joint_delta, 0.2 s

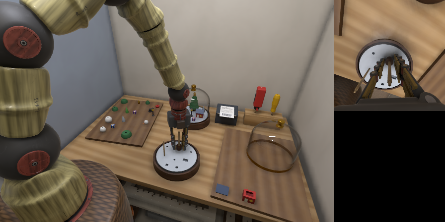R joints 29 17 39 98 -1 26 128, 464 -241 68, 0 -1 -100, 41 -91 0, 32. Torso joints 285. Base. Camera -164 -379 668, 81 24 -54, 27 -96 -3

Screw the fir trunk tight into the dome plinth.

R500499500502501498203500 B500500500
